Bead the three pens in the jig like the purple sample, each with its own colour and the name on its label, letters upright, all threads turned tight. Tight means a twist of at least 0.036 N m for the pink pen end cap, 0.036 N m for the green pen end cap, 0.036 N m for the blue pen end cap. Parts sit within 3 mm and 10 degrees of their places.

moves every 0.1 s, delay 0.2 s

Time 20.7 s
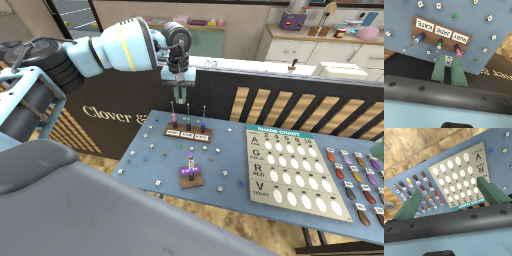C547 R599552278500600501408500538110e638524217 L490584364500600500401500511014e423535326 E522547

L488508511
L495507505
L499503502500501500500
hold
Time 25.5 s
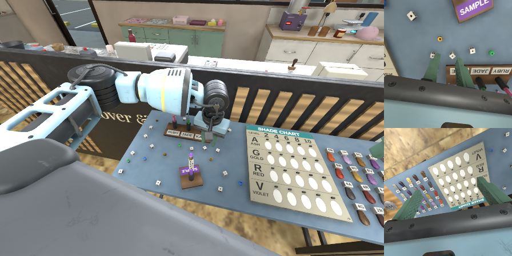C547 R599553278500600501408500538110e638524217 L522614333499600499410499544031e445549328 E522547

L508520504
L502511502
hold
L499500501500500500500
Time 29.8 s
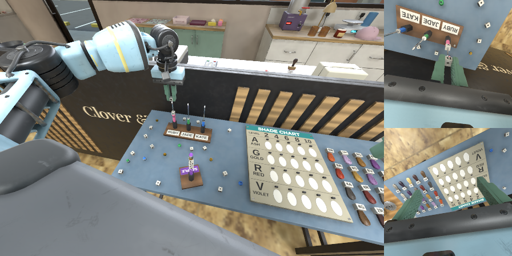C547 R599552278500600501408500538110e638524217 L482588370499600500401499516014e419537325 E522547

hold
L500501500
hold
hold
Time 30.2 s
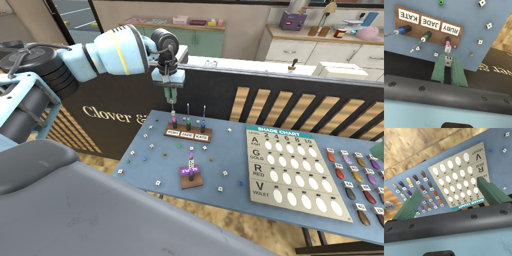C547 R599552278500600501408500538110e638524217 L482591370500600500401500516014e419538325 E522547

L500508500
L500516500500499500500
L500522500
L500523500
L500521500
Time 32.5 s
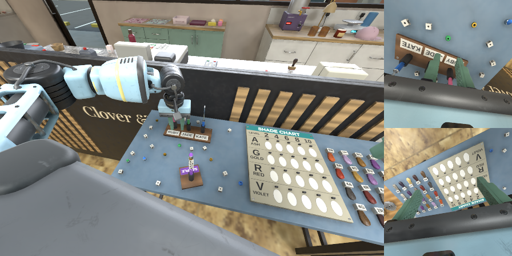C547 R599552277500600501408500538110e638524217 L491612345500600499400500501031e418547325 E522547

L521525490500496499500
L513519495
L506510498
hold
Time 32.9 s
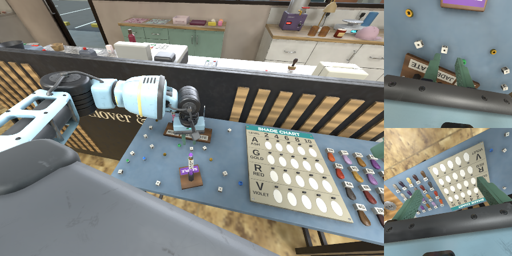C547 R599552277500600501408500538110e638524217 L501624338500600499400500494031e427553326 E522547

hold
L499508500500499500500
L499517500
L500518500
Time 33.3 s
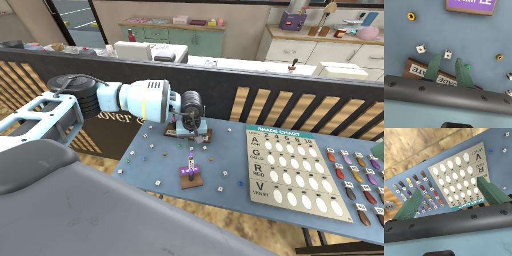C547 R599552277500600501408500538110e638524217 L503625338500600500400500494031e427554326 E522547

L500513500500500500479
L500507500
hold
hold
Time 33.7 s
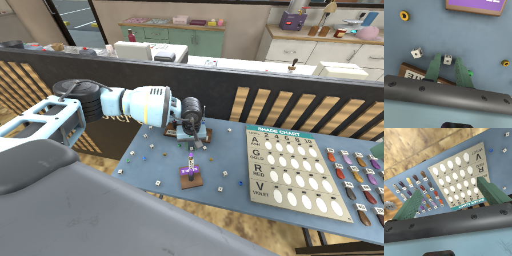C547 R599552277500600501408500538110e638524217 L502632338500600499400500493021e428557326 E522547

L499486502
L497472505500501500500
L493461512500503500500
L489457517500505500500e489475500
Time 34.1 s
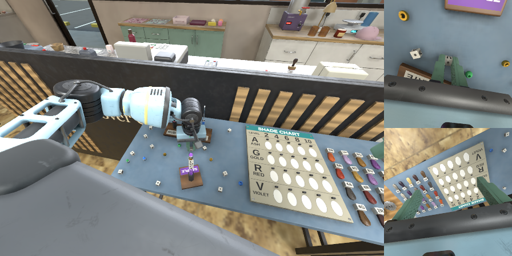C547 R599552277500600501408500538110e638524217 L502630338500600499400500493014e428556326 E522547

L487456520500506500500
L486456521500506501500
L485457523500506501500
L484457525500505500500
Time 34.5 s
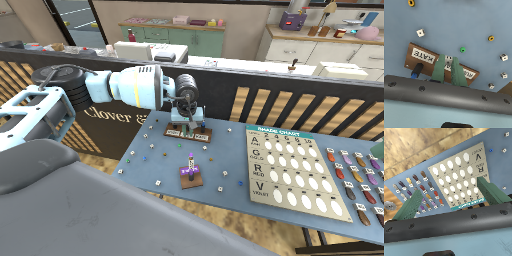C547 R599552278500600501408500538110e638524217 L498612345500600500400500500014e423547326 E522547

L483460527500505500500
L482464529500506500500
L480471530500505500500
L481480530500504500500
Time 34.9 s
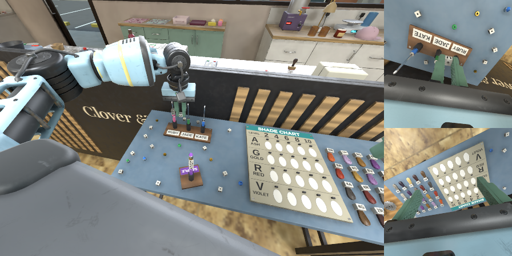C547 R599552278500600501408500538110e638524217 L491593356500600500400500508014e420539325 E522547

L485493525500503501500
L490502517501502501500
L494505508
hold
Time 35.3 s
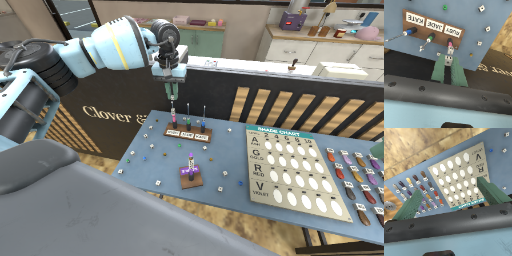C547 R599552278500600501408500538110e638524217 L483585369500600499401500515014e420536325 E522547

L500500500
hold
hold
L500502499
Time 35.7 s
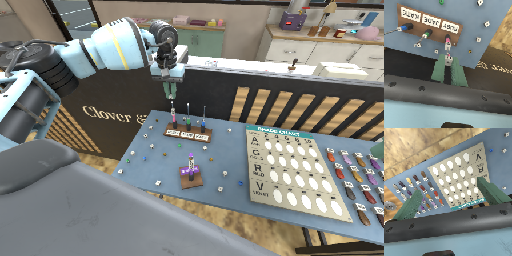C547 R599552278500600501408500538110e638524217 L482586371500600500401500515014e419536325 E522547

L500505499
L500506499
L501506498
L500506499
L500506500
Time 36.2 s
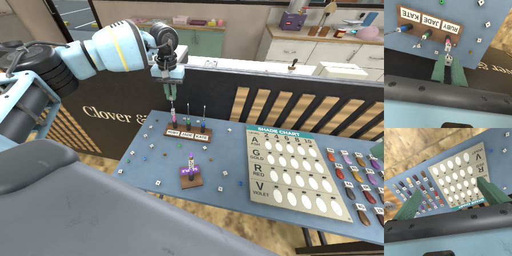C547 R599552278500600501408500538110e638524217 L482587370500600500401500515014e419537325 E522547

L500505500
L500504500
L500502500
hold
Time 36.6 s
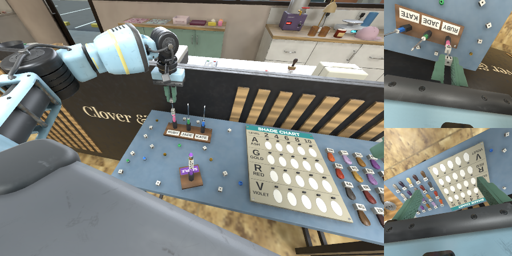C547 R599552278500600501408500538110e638524217 L482590370500600500401500515014e419538325 E522547

hold
L500510500
L500520500
L500522500e500506500
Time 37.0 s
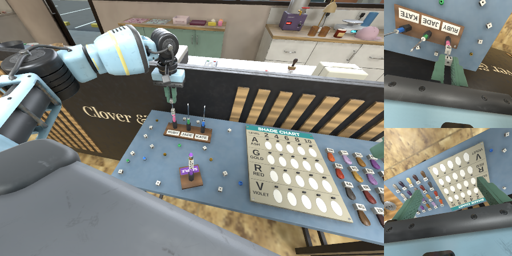C547 R599552278500600501408500538110e638524217 L482591370500600500401500515014e419539325 E522547

L500518501
L500511500
L500505499499500500517
L500500500
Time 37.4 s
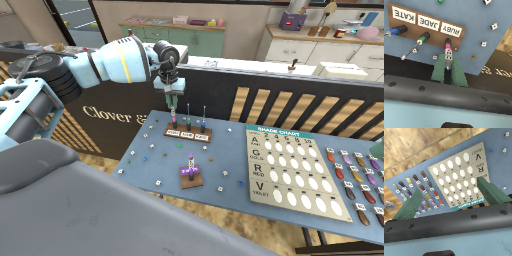C547 R599553278500600501408500538110e638524217 L482600370500600500401500515014e419542325 E522547

hold
hold
hold
hold
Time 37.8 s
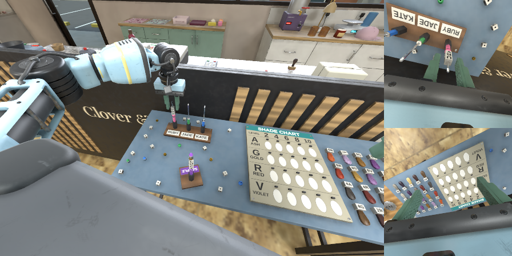C547 R599553278500600501408500538110e638524217 L482600370500600499401500515031e419542325 E522547

L498489495
L495481488
L489487473501498500500
L482500459500497500500
L478509455500497500500
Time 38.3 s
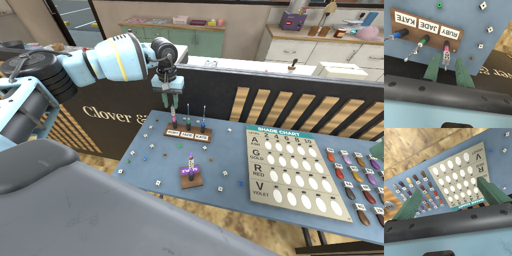C547 R599553278500600501408500538110e638524217 L480595366500600500401500515031e417540324 E522547

L476514456500497500500
L475517458499497500500
L473518459499497500500e466504479
L471519461499497500500e466503476
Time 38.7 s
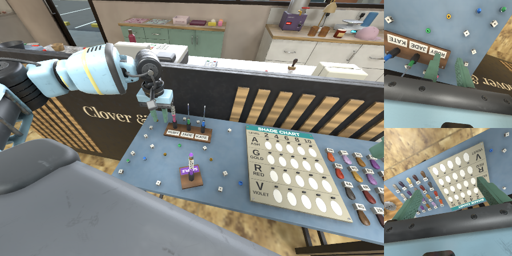C547 R599553278500600501408500538110e638524217 L471599347500600501401500510031e401542318 E522547

L469519463499497500500
L468520466499497500500
L466523467500497500500
L465522470500497500500
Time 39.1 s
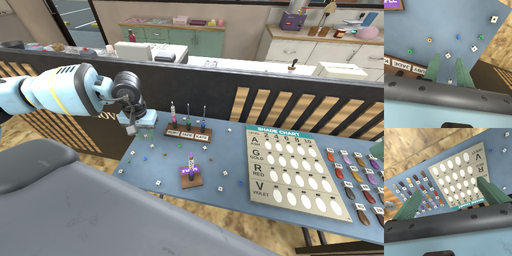C547 R599553278500600501408500538110e638524217 L456609328500600499400500505031e383545304 E522547

L464523472499497500500
L465523475499497500500
L468522479500498500500
L476519485500498500500
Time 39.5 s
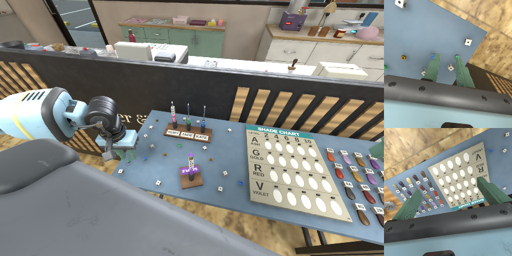C547 R599553278500600501408500538110e638524217 L442618317500600499400500501031e373547292 E522547

L484515491
L493509496
hold
hold
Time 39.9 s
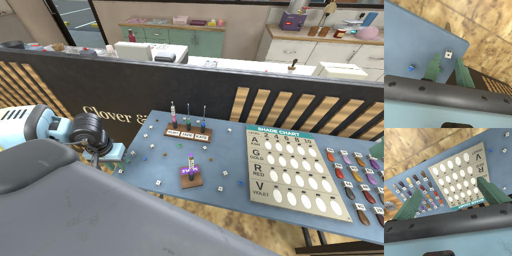C547 R599553278500600501408500538110e638524217 L433625311500600499400500499031e366546280 E522547

hold
L500508500
L500517500500499500500
L500518500
L500514500500500500479
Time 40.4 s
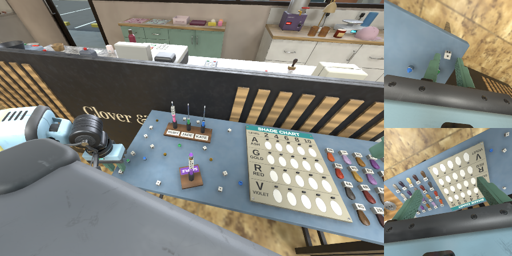C547 R599553278500600501408500538110e638524217 L433627311500600499400500499031e366546280 E522547

L500507500
hold
L500499500
hold
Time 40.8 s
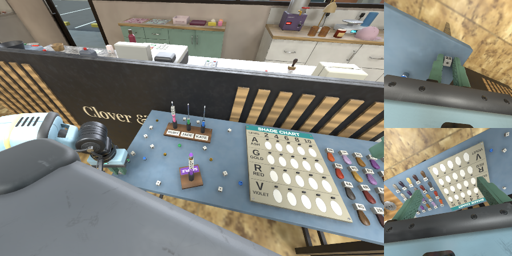C547 R599553278500600501408500538110e638524217 L433633311500600499400500498014e367547282 E522547

hold
hold
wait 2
L503487505
L507473511
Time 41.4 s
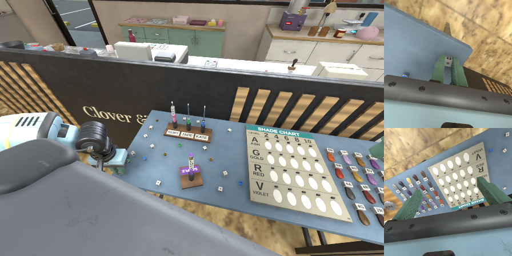C547 R599553278500600501408500538110e638524217 L433633311500600499400500498014e367547282 E522547

L515466519500502501500
L523464527500503501500
L526465531500503500500
L527467532500503500500e522494532
